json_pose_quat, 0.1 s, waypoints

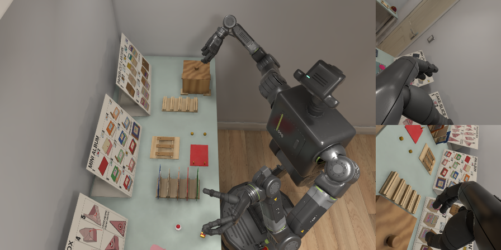R 114 -680 261, 45 -34 -83, 60 80 0, 42, tips 14 18 124, 24 75 126, 6 75 125, -10 40 66, -22 39 60. L 534 190 496, 90 -43 0, -43 -90 -5, 96, tips 15 12 123, 21 -106 124, 4 -106 125, -13 -107 122, -28 -104 102. Base. Camera 746 507 1393, -25 -56 -79, -92 40 1
{"right": {"position": [0.114, -0.680, 0.261], "rotation": [0.281, 0.300, 0.907, -0.092], "gripper": 0.042, "thumb": [0.014, 0.018, 0.124], "index": [0.024, 0.075, 0.126], "middle": [0.006, 0.075, 0.125], "ring": [-0.010, 0.040, 0.066], "little": [-0.022, 0.039, 0.060]}, "left": {"position": [0.534, 0.190, 0.496], "rotation": [0.138, 0.685, -0.171, 0.695], "gripper": 0.096, "thumb": [0.015, 0.012, 0.123], "index": [0.021, -0.106, 0.124], "middle": [0.004, -0.106, 0.125], "ring": [-0.013, -0.107, 0.122], "little": [-0.028, -0.104, 0.102]}, "base": [0.000, 0.000, 0.000]}

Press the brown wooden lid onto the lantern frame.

{"right": {"position": [0.114, -0.673, 0.267], "rotation": [0.284, 0.296, 0.908, -0.090], "thumb": [0.015, 0.018, 0.124], "ring": [-0.010, 0.041, 0.066], "little": [-0.021, 0.039, 0.060]}, "left": {"position": [0.535, 0.189, 0.496], "rotation": [0.139, 0.686, -0.171, 0.694]}}
